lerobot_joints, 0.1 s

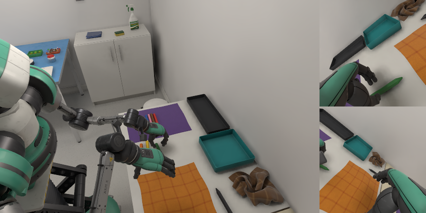R joints 54 50 -44 134 41 -98 60, 444 -143 204, 0 0 -100, 100 0 0, 96, tips 15 -12 123, 21 106 124, 4 106 125, -13 107 122, -28 104 102. L joints 26 18 -33 110 1 -87 42, 513 101 48, 0 0 -100, -99 -12 0, 27, tips 15 -26 124, 24 -67 125, 7 -67 125, -10 -40 66, -22 -39 60. Torso joints 237. Base. Camera 403 -542 802, 15 77 -63, 97 -24 -5
{"right_j1.pos": 54.0, "right_j2.pos": 50.1, "right_j3.pos": -44.5, "right_j4.pos": 134.1, "right_j5.pos": 41.4, "right_j6.pos": -98.3, "right_j7.pos": 60.0, "right_grip.pos": 100, "right_thumb_x.pos": 14.9, "right_thumb_y.pos": -12.0, "right_thumb_z.pos": 123.1, "right_index_x.pos": 21.1, "right_index_y.pos": 105.6, "right_index_z.pos": 124.2, "right_middle_x.pos": 3.9, "right_middle_y.pos": 106.3, "right_middle_z.pos": 125.3, "right_ring_x.pos": -12.6, "right_ring_y.pos": 106.7, "right_ring_z.pos": 121.6, "right_little_x.pos": -28.2, "right_little_y.pos": 104.3, "right_little_z.pos": 102.2, "left_j1.pos": 26.3, "left_j2.pos": 17.8, "left_j3.pos": -33.2, "left_j4.pos": 109.6, "left_j5.pos": 0.8, "left_j6.pos": -87.3, "left_j7.pos": 42.4, "left_grip.pos": 28, "left_thumb_x.pos": 14.9, "left_thumb_y.pos": -25.8, "left_thumb_z.pos": 124.1, "left_index_x.pos": 23.5, "left_index_y.pos": -67.5, "left_index_z.pos": 125.5, "left_middle_x.pos": 6.6, "left_middle_y.pos": -67.5, "left_middle_z.pos": 125.1, "left_ring_x.pos": -9.6, "left_ring_y.pos": -40.0, "left_ring_z.pos": 66.0, "left_little_x.pos": -21.6, "left_little_y.pos": -38.6, "left_little_z.pos": 59.8, "t1.pos": 237.1, "forward.pos": 0.0, "left.pos": 0.0, "turn_left.pos": 0.0}

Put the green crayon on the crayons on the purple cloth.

{"right_j1.pos": 54.0, "right_j2.pos": 50.1, "right_j3.pos": -44.5, "right_j4.pos": 134.0, "right_j5.pos": 41.4, "right_j6.pos": -98.2, "right_j7.pos": 59.9, "right_grip.pos": 100, "right_thumb_x.pos": 14.9, "right_thumb_y.pos": -12.0, "right_thumb_z.pos": 123.1, "right_index_x.pos": 21.1, "right_index_y.pos": 105.6, "right_index_z.pos": 124.3, "right_middle_x.pos": 3.9, "right_middle_y.pos": 106.3, "right_middle_z.pos": 125.3, "right_ring_x.pos": -12.6, "right_ring_y.pos": 106.7, "right_ring_z.pos": 121.6, "right_little_x.pos": -28.2, "right_little_y.pos": 104.3, "right_little_z.pos": 102.2, "left_j1.pos": 26.3, "left_j2.pos": 16.7, "left_j3.pos": -34.9, "left_j4.pos": 107.2, "left_j5.pos": -0.6, "left_j6.pos": -85.4, "left_j7.pos": 43.6, "left_grip.pos": 28, "left_thumb_x.pos": 15.0, "left_thumb_y.pos": -25.6, "left_thumb_z.pos": 124.1, "left_index_x.pos": 23.5, "left_index_y.pos": -67.3, "left_index_z.pos": 125.4, "left_middle_x.pos": 6.6, "left_middle_y.pos": -67.6, "left_middle_z.pos": 125.0, "left_ring_x.pos": -9.7, "left_ring_y.pos": -40.8, "left_ring_z.pos": 65.4, "left_little_x.pos": -21.4, "left_little_y.pos": -38.6, "left_little_z.pos": 59.8, "t1.pos": 237.4, "forward.pos": 0.0, "left.pos": 0.0, "turn_left.pos": 0.0}
